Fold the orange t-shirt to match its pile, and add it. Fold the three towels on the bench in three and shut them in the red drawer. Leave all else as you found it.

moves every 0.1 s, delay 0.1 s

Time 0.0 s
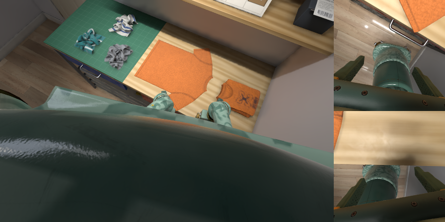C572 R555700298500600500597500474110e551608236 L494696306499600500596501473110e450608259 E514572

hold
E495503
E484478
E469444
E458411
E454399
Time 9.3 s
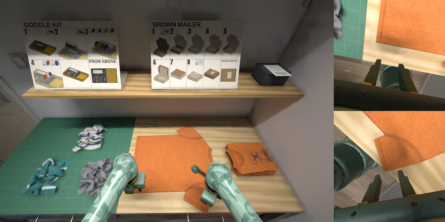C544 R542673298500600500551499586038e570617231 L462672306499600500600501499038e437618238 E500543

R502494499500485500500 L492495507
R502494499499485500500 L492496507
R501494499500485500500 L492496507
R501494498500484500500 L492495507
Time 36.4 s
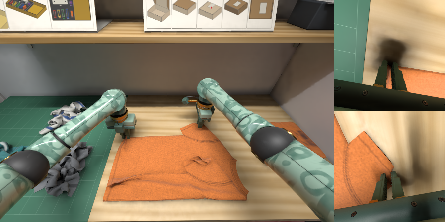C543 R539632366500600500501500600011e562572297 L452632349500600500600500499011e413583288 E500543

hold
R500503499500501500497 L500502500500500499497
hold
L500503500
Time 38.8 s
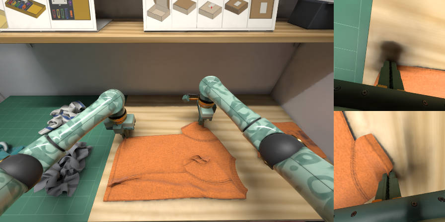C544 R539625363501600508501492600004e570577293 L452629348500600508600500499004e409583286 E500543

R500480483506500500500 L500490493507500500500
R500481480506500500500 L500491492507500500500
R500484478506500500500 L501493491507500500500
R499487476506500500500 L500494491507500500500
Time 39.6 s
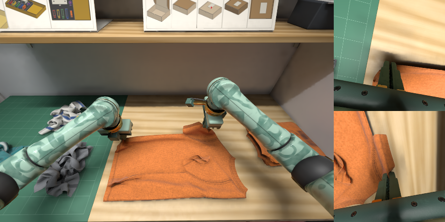C544 R539612347501596529501471596004e588584283 L452623342500595530600500499004e399586278 E500543

R499496473506500500500 L500498490506500500500
R500499473506500500500 L500499490506500500500
R500501473506500500500e511509484 L500500489507500500500
R500502474506500500500e509510483 L500500489507500500500
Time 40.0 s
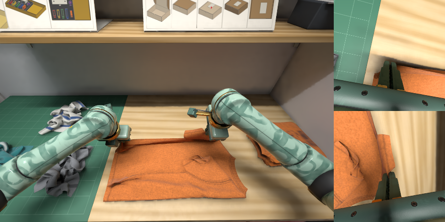C544 R539610334501592538501462592004e596587275 L452622337500591541600500499004e395588272 E500543

R500504474506500500500 L500501489507500500500
R500505474506500500500 L500502490506500500500
R500508475506500499500 L500503490507500500500
R500510476507500499500 L500503490508500500500
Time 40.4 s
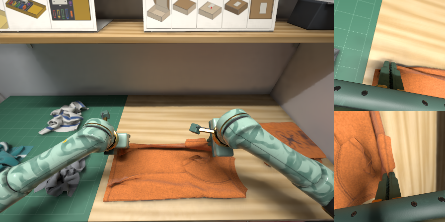C544 R539611324500589546501454589004e599590269 L452623333500587548600500499004e392590268 E500543

R499512477507500500500 L500505490508500500500
R500515479507500500500 L500506491508500500500
R500518482508500500500 L500507493509500500500
R500519485508500500500 L500507494509500500500
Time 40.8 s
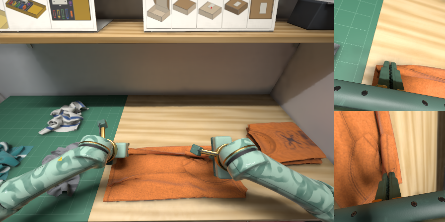C544 R539616315501584555501445584004e602594260 L452625329500581558600500499004e390592262 E500543

R500518488508499500500 L500508495508500500500
R500517492507499500500 L500507496507500500500
R500515495506500500500 L500506498506500500500
R500511497504500500500 L500504498504500500500
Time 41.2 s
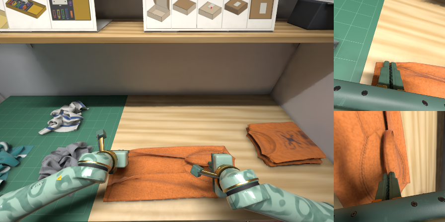C543 R539624310501577564500436577003e606596252 L452628327500574568600500499004e388593256 E500543

R500505499 L500503499502500500500
R500502499
hold
hold
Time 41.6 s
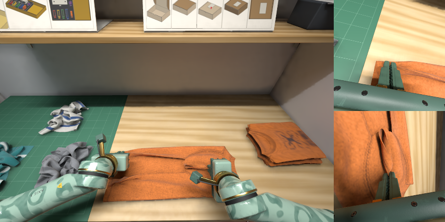C544 R539627309501575567500433575003e606596250 L452629327500571571600500499004e388594254 E500543

R500498497 L500499496
R500497494 L500498494
R500497492 L500498493
R500498492 L500498493
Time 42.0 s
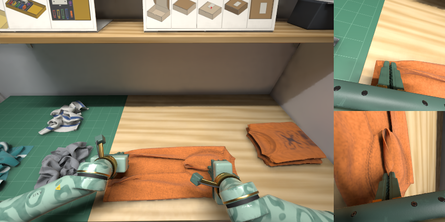C544 R538627307501575567500433575003e607596249 L452628325500571571600500499004e388594254 E500543

R500499495
hold
hold
hold
R500499499500500500527 L500499499500500500527
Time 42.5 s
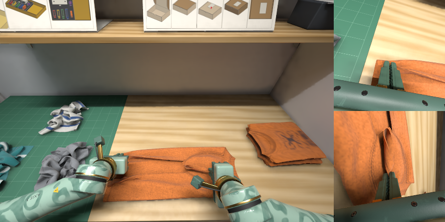C544 R539626306501575567500433575003e607597248 L452628324500571571600500499004e387594253 E500543

hold
hold
R500500500 L500500500
hold
hold
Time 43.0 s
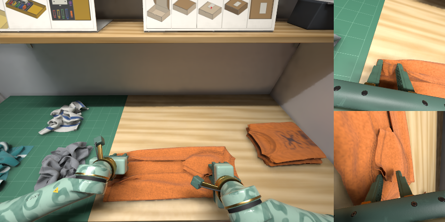C544 R539626306501575566500434575030e607597248 L452628324500571571600500499031e387594253 E500543

R500499499499500500500 L500499499499500500500
R500496498496501500500 L500496495497500500500
R500492496493501500500 L500493491495500500500
R500490494489500500500 L501490488492500500500
R501489493486499500500 L501490486489501500500
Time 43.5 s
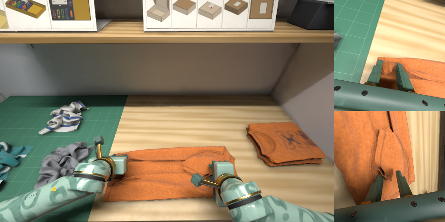C544 R539625305501578562501438578030e605597249 L452627322500574568600500499031e387594253 E500543

R502490495486497499500 L502491487488501500500
R503492497487495498500 L502492488487500500500
R506493498487493497500 L503493489487500500500
R509493499487492497500 L504494490487500500500
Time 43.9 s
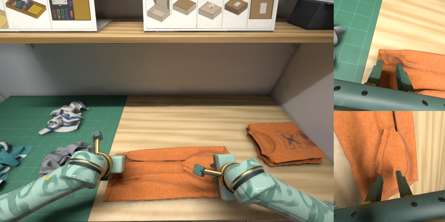C544 R539621303500589546497454589030e603597253 L453623317501584554600500499031e389594256 E500543

R511494501488491497500 L504495490487500501500
R513496502488492497500 L504495491487500501500
R514496503489493497500 L504497493488500500500
R512497503491494498500 L504498495490499500500
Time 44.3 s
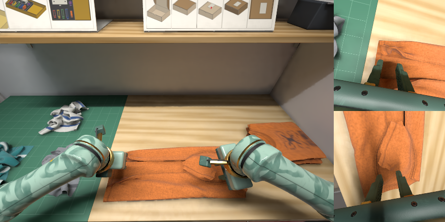C544 R544619303499596529483472594030e607591259 L454621312500593538600500498031e392593262 E500543

R509498503493495499500 L503499496492499500500
R507499502495497499500 L503499497495500500500
hold
L500500500499500500500
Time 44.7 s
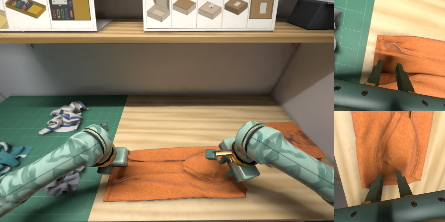C544 R548618304500598518476483595030e609586262 L456620311500596527600500499031e393591267 E500543

hold
hold
R500499499 L500498499e498496502
R500494499e507480505 L500493499e492480507
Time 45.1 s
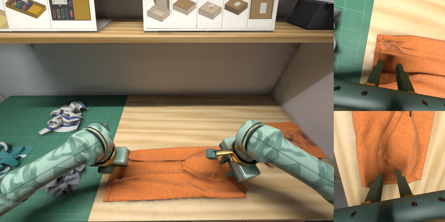C544 R548618304500598517476483596030e609586262 L456620311500597526600500499031e393591267 E500543

R500485500e512460509 L500485499e489463509
R500477500e511451508 L500477499e489454508
R500472499e508451506 L500473499e492453507
R500473499e506456503 L499473499500500500500e494458505
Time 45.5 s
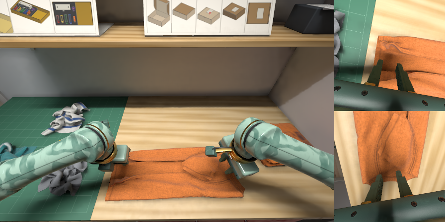C544 R548617306501598518476483595030e613578267 L456619313500596526600500499031e390582273 E500543

R500476499e504464501 L500476500e496464502
R500479500e502468499 L500479500e498468500
R500479500e502468499 L500479499e498469499
R500480499e502468499 L500480499e498469499
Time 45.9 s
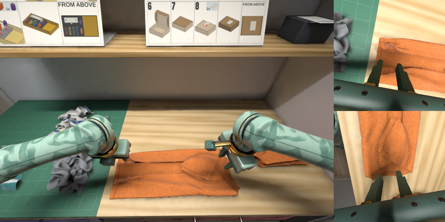C544 R548616310500598518476483595030e615570272 L456618316500596527600500499031e388575278 E500543

R500484500e501471498 L500485500e499471499
Re500480499 L500493500499500500500e499480499
Le499491500
L500500500
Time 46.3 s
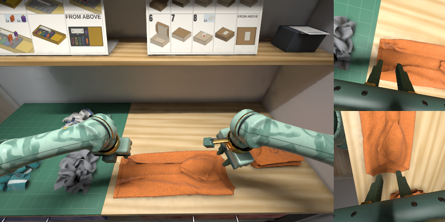C543 R548619313500598518476483595030e615567274 L456621320500597526600500499031e388572281 E500543

hold
hold
R500500502500497500500 L506499496
R499502506499493499500 L513500493499500500500
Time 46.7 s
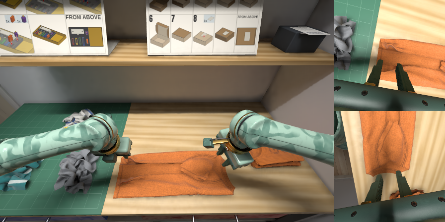C544 R548618313500598518476483595030e615567274 L456621319500597526600500499031e388572281 E500543

R499504511498489499500 L520501490497500500500
R498505514498487499500 L526502488496500500500
R498506514498486499500 L529503487497500500500
R498506513498485498500 L530503487497500500500
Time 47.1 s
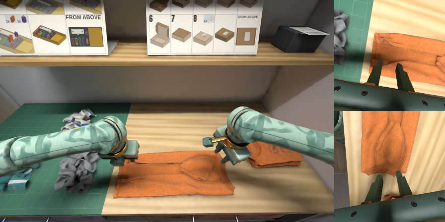C544 R548620317499599515462486591030e613568276 L464622315500597522600500499031e394573285 E500543

R498506513498485498500 L531504487496500500500
R498507513499485499500 L530505488496500500500
R498508513499485499500 L530505489497500500500
R499508512498486498500 L531505489497500500500
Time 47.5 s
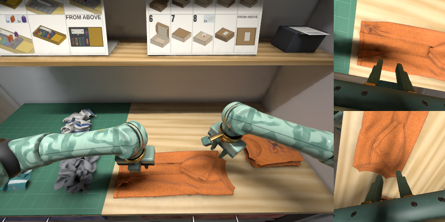C544 R547623323499599512442490581030e610570278 L477624310500599517600500499031e405575292 E500543

R499507511498486498500 L531506489496500500500
R499508510499486499500 L532506490496500499500e530509505
R498508510499485499500 L532507491497500499500
R498508510498485499500 L532507491497500500500
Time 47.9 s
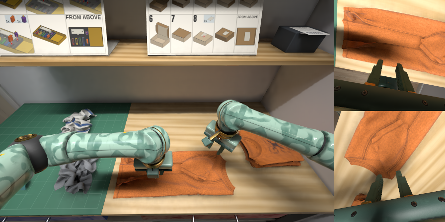C544 R547627328499600508426494567030e606572280 L491626306500599512600500499031e419577295 E500543

R498509509498486499500 L533507492497500500500
R499510508499486499500 L533507493497500499500
R499510508499487499500 L533508493498500499500
R499509508499487499500 L533509494498501499500e532509495
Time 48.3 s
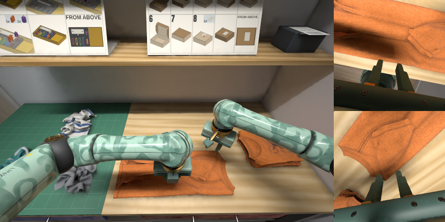C544 R546631332499600505413497549030e602574282 L505630302500600507600500500031e432580296 E500543

R498510507499487500500 L534511495e533510493
R499512507500487500500 L535512495499500499500e534509492
R499512506500487500500 L535513495499500500500
R499512506499488500500 L535513495499500500500
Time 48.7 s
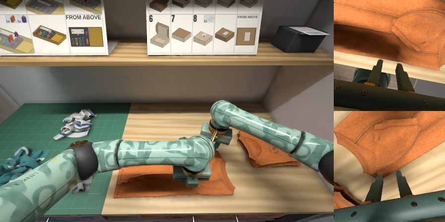C544 R546636336499600503405499531030e598576284 L519635300500600504600500499031e447583294 E500543

R499512506499488499500 L536514496499500499500
R499513505499488499500 L535515497499500499500
R499512504500489500500 L532514497499500499500
R499510504500490500500 L529512498499500499500
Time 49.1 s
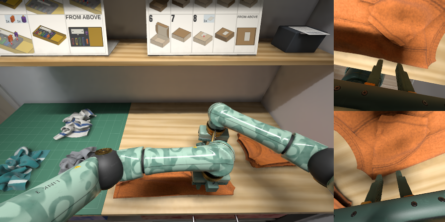C544 R545642338500600501401500513030e595579285 L534641298499600502600501499031e463584288 E500543

R500507503500492500500 L522509498
R499505501500495500500 L514506499
R499503500500498500500 L507503500
hold
